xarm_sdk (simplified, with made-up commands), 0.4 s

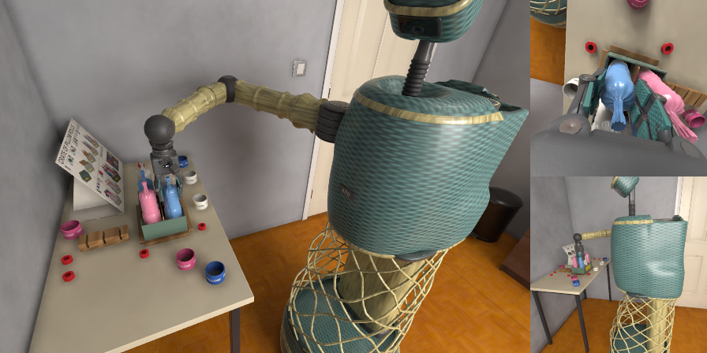R 626 -386 170, 1 0 -100, 100 -9 1, 49. Base. Camera 743 433 737, -44 -72 -54, -87 49 5
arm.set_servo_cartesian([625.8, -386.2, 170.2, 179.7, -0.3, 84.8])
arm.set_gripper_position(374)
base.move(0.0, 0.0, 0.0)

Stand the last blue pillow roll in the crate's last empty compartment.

arm.set_servo_cartesian([625.6, -386.4, 167.3, 179.6, -0.3, 84.7])
arm.set_gripper_position(301)
